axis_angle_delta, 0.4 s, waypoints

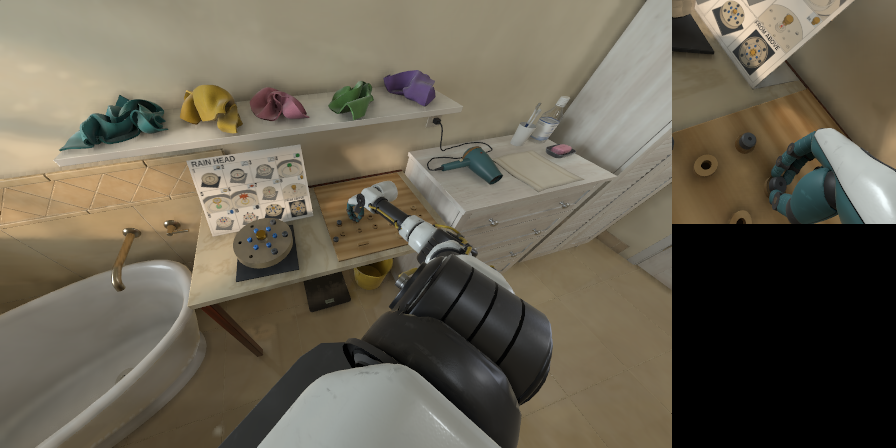R 429 -594 873, 0 0 -100, 99 -12 0, 12, tips 15 33 124, 25 60 126, 7 61 125, -10 40 61, -21 40 55. Base. Head -47 48. Camera 44 -64 1558, 46 -49 -75, -73 -68 0

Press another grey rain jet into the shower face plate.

position: 0.9 1.3 2.5; rotation: 0.03 -0.03 -1.00 1.7; gripper: 0.0; thumb: 0.3 2.7 -1.1; index: -0.3 -1.5 -0.6; middle: -0.1 -1.2 -0.6; ring: 0.0 0.0 -0.3; little: 0.0 0.1 -0.3
